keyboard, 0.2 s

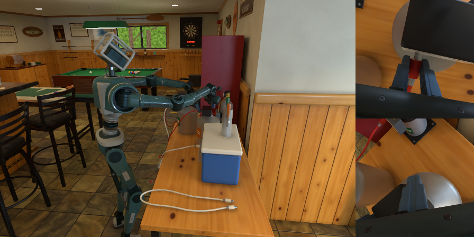R 269 511 1584, 23 81 54, 81 15 -56, 0. L 163 542 1591, 42 90 -6, -15 0 -99, 18. Base. Camera 1605, 0 36 93, 100 1 0

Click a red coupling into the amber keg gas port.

L> a1 i1 e1 j3 x18
